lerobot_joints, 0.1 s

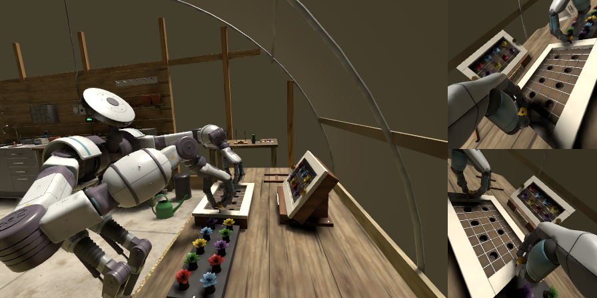R joints 107 55 -58 113 71 -76 25, 751 -196 101, 0 0 -100, 88 47 0, 17, tips 22 40 153, 34 76 154, 9 77 154. L joints 127 53 -86 114 72 -63 36, 750 127 84, 0 0 -100, -87 49 0, 15, tips 22 -39 153, 34 -75 154, 9 -74 154. Torso joints 292. Base. Camera 950 -925 445, -22 96 -18, 98 21 -6
{"right_j1.pos": 107.1, "right_j2.pos": 55.1, "right_j3.pos": -58.3, "right_j4.pos": 112.7, "right_j5.pos": 70.7, "right_j6.pos": -75.7, "right_j7.pos": 25.0, "right_grip.pos": 14, "right_thumb_x.pos": 22.0, "right_thumb_y.pos": 39.6, "right_thumb_z.pos": 152.6, "right_index_x.pos": 33.6, "right_index_y.pos": 76.3, "right_index_z.pos": 154.0, "right_middle_x.pos": 9.5, "right_middle_y.pos": 76.8, "right_middle_z.pos": 153.5, "left_j1.pos": 127.2, "left_j2.pos": 52.6, "left_j3.pos": -86.1, "left_j4.pos": 113.6, "left_j5.pos": 71.9, "left_j6.pos": -63.3, "left_j7.pos": 36.0, "left_grip.pos": 12, "left_thumb_x.pos": 22.0, "left_thumb_y.pos": -39.0, "left_thumb_z.pos": 152.8, "left_index_x.pos": 34.1, "left_index_y.pos": -74.7, "left_index_z.pos": 153.9, "left_middle_x.pos": 8.7, "left_middle_y.pos": -73.5, "left_middle_z.pos": 153.6, "t1.pos": 291.9, "forward.pos": 0.0, "left.pos": 0.0, "turn_left.pos": 0.0}

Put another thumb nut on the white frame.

{"right_j1.pos": 107.1, "right_j2.pos": 55.1, "right_j3.pos": -58.3, "right_j4.pos": 112.6, "right_j5.pos": 70.7, "right_j6.pos": -75.6, "right_j7.pos": 24.9, "right_grip.pos": 2, "right_thumb_x.pos": 24.1, "right_thumb_y.pos": 63.5, "right_thumb_z.pos": 144.6, "right_index_x.pos": 31.7, "right_index_y.pos": 65.5, "right_index_z.pos": 150.7, "right_middle_x.pos": 8.5, "right_middle_y.pos": 63.9, "right_middle_z.pos": 147.5, "left_j1.pos": 127.1, "left_j2.pos": 52.3, "left_j3.pos": -86.0, "left_j4.pos": 113.2, "left_j5.pos": 72.0, "left_j6.pos": -63.3, "left_j7.pos": 35.8, "left_grip.pos": 0, "left_thumb_x.pos": 23.0, "left_thumb_y.pos": -61.0, "left_thumb_z.pos": 145.8, "left_index_x.pos": 31.1, "left_index_y.pos": -62.7, "left_index_z.pos": 149.9, "left_middle_x.pos": 8.8, "left_middle_y.pos": -66.5, "left_middle_z.pos": 150.6, "t1.pos": 291.8, "forward.pos": 0.0, "left.pos": 0.0, "turn_left.pos": 0.0}
